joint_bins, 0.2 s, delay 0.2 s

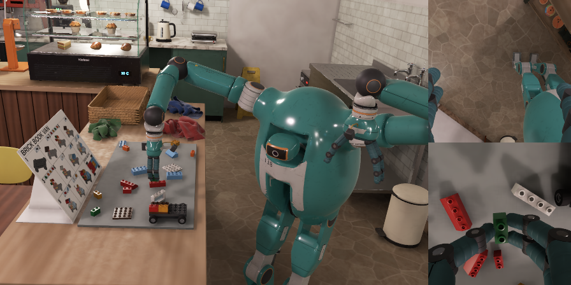R joints 103 84 -107 106 102 -66 -6, 430 -357 97, 0 1 -100, 73 68 0, 10, tips 0 -12 145, 12 14 147, -12 15 147. L joints 106 101 -61 124 -55 106 -37, 286 319 340, 0 0 -100, 0 -100 0, 126, tips 0 75 145, 12 -74 147, -12 -74 147. Torso joints 482. Base. Camera 1262 703 807, -68 -62 -39, -69 72 5

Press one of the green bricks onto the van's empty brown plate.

129 106 132 110 133 126 131 0 128 128 128 128 128 128 128 128 128 128 128 128 128 128 128 129 255 128 128 128 128 128 128 128 128 128 128 128 128 128
